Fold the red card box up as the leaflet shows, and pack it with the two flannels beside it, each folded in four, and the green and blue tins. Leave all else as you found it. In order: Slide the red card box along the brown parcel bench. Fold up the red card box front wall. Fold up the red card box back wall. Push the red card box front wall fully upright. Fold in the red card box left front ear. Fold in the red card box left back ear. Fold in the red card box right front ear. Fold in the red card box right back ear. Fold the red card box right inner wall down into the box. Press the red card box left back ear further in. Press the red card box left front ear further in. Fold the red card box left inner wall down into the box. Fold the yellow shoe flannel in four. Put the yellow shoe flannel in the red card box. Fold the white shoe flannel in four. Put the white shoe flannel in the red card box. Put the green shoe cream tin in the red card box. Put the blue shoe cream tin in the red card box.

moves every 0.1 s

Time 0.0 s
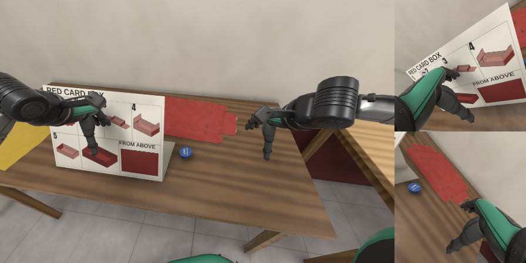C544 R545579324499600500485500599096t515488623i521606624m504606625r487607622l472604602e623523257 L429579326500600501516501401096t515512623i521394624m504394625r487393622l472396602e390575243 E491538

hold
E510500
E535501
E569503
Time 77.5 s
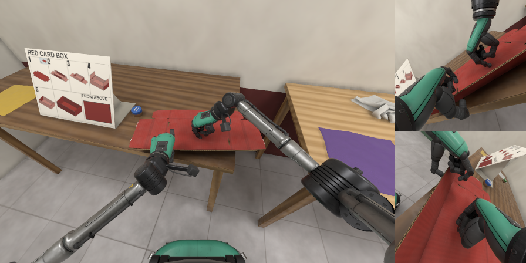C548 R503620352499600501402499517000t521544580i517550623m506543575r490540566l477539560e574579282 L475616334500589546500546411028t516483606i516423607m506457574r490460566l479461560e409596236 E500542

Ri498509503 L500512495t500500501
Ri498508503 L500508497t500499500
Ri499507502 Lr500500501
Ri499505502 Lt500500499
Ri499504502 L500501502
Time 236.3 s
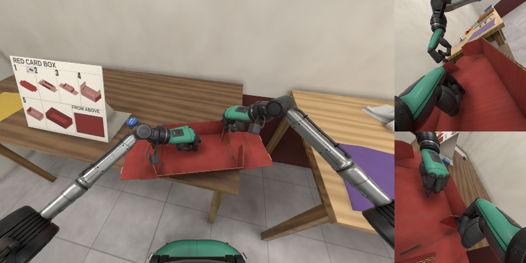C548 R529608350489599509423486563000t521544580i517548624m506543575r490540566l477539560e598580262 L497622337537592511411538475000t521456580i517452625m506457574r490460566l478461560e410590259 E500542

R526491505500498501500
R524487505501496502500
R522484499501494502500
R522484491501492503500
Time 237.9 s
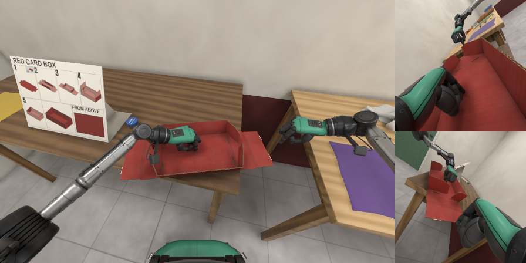C548 R582612339459590514414457528000t521544580i517548625m506543575r490540566l477539560e611575247 L497622337537592511411538475000t521456580i517452625m506457574r490460566l478461560e410590259 E500542

R519524499500496503500
R515521499500497503500
R509513500
hold
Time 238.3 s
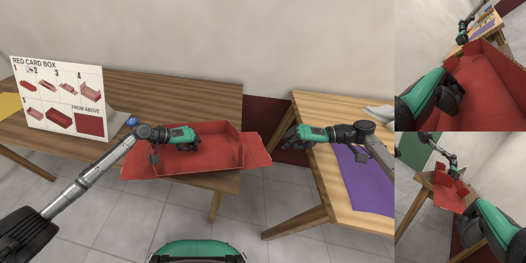C548 R587619338455589513415453525000t521544580i517548625m506543575r490540566l477539560e608577251 L497622337537592511411538475000t521456580i517452624m506457574r490460566l478461560e410590259 E500542

hold
hold
Rt500501502i500503501
Rt499498518i499517504m500501511r500499505l500499501
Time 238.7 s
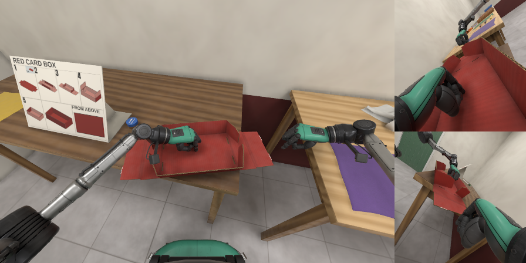C548 R587619338456589513415454525000t521544582i517550625m506543575r490540566l477539560e608577251 L497622337537592511411538475000t521456580i517452625m506457574r490460566l478461560e410590259 E500542

Rt497481538i500533504m499512532r499502526l501497515
Rt496458539i502543500m498542546r497529550l499510539
Rt496449523i504538497m499554537r496557547l495544545
Ri503524496m500543516r498557526l494566524
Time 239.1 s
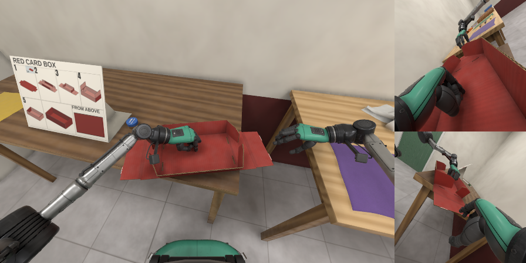C548 R587619338456589513415454525065t516506625i519591628m504580624r487567618l476551601e608577251 L497622337537592511411538475000t521456580i517452625m506457574r490460566l478461560e410590259 E500542

Rt499483498i503515496m500522501r501533506l496548504
Rt500494498m500512499r501515498l499524493
Ri501506498r500509498l500508496
hold
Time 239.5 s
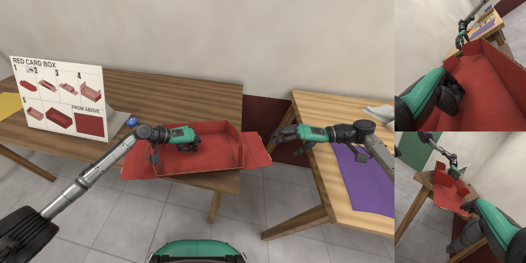C548 R587619338456589513415454525096t515488623i521602625m504606625r488605622l472603603e608577251 L497622337537592511411538475000t521456580i517452625m506457574r490460566l478461560e410590259 E500542

Rl500502499
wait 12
Li499496501
hold
hold
hold
hold
hold
Li499495502
hold
hold
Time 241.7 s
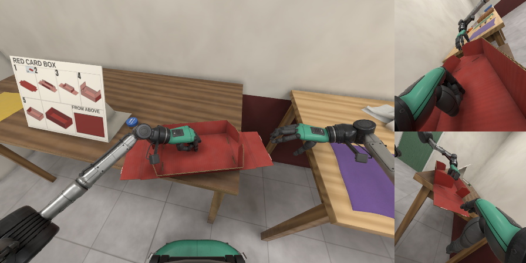C548 R587619338456589513415454525096t515488623i521604625m504606625r487607622l472604602e608577251 L497622337537592511411538475000t521456580i517452625m506457574r490460566l478461560e410590259 E500542

hold
R502511502500498500500 Li499495502
R503522503500497501500
R502530502500497501500 Li499496501
